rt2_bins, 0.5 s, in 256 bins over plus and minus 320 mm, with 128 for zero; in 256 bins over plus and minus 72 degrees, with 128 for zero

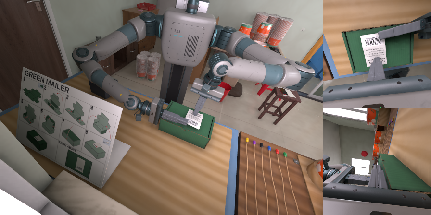R 593 60 99, 16 99 -5, -1 -5 -100, 0. L 520 110 102, -2 -7 -100, -26 -96 7, 0. Base. Camera 1070 -40 585, -74 -3 -67, -15 98 13

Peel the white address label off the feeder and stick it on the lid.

0 128 128 128 128 128 128 255 128 128 128 128 128 128 255 128 128 128
